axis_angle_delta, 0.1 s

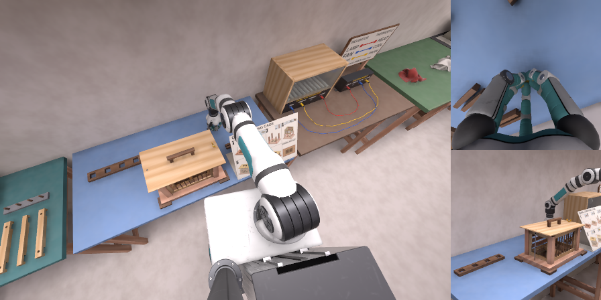R 740 104 29, 0 0 -100, 99 14 0, 9, tips 0 -8 146, 10 -3 148, 8 12 146, -8 12 147, -10 -3 148. Base. Camera 8 174 1004, 49 -10 -87, -19 -98 0

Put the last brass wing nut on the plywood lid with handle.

position: -0.2 0.3 3.3; rotation: -0.14 0.99 0.01 0.1; gripper: 0.0; thumb: 0.0 0.8 -0.5; index: -1.4 0.5 -0.9; middle: -0.7 -1.0 -0.7; ring: 0.8 -1.1 -0.8; little: 1.6 0.5 -1.0
base: 0.0 0.0 0.0
